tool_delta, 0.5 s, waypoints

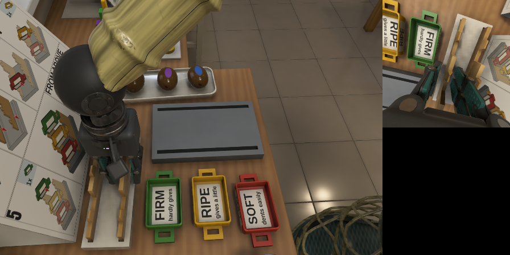R -117 492 254, 1 100 0, -100 1 -2, 32. Base. Camera 1339, 1 82 58, 100 -2 0

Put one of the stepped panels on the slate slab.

R500501512500500500499 B500500500
